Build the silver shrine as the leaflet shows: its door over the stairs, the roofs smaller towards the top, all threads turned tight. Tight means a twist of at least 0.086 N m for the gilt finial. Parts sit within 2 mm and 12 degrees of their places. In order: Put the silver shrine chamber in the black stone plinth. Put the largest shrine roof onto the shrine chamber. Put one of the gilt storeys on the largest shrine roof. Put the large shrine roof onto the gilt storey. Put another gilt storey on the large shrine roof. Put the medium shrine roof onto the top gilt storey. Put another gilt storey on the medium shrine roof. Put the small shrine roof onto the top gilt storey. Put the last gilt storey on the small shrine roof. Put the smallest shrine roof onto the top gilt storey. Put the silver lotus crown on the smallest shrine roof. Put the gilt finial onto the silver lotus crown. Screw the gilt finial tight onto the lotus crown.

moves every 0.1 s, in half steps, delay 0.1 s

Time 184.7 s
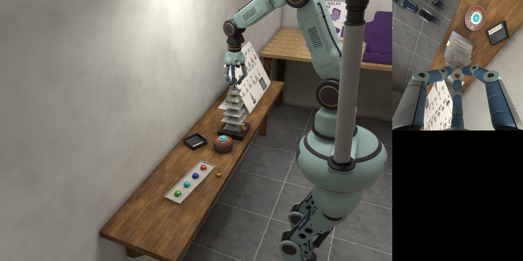C532 R533671616501600498409502542023t500480646i517509646m484509646e586562565

R500520500
R500512500502500501500
hold
hold
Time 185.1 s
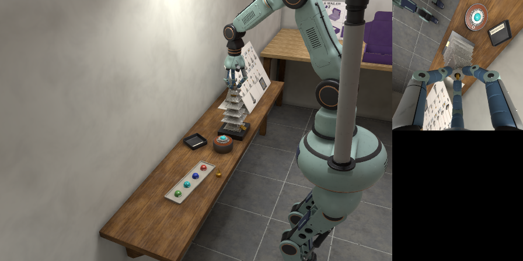C532 R533673616500600499409501542023t500480646i517509646m484509646e585562566

hold
Rt500504499i495498498m505497498
Rt500501500i499500500m501500500
Rt500498500i502501500m498501500
Rt500496500i503502500m496502500
Rt500495500i504502500m496502500
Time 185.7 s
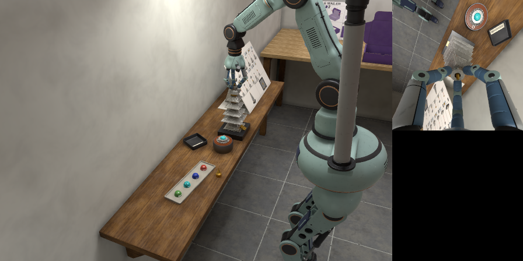C532 R533673616500600499409501542027t500478646i519510646m482510646e585562566

Rt500497500
Ri503502500m496502500
Rt500499500m497502500
hold
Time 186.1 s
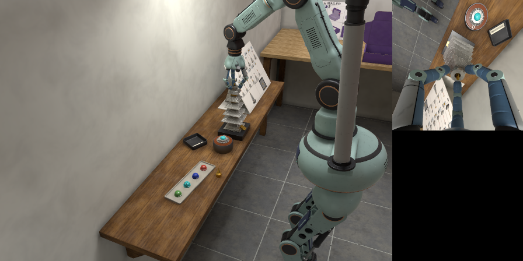C532 R533673616500600499409501542036t500474646i523513646m477513647e585562566

hold
Ri500501500
hold
Rt500499500
R500486500
R500462500
R492444487
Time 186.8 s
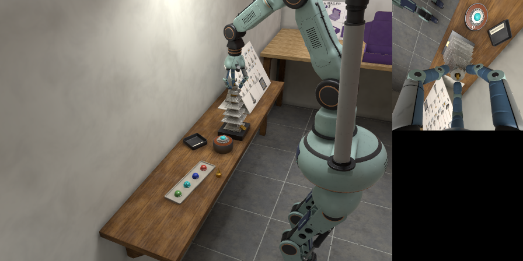C532 R533671616500600499409501542038t500473646i523513646m477513647e586561565

R480440466
R465456442
R452482423
R448504415
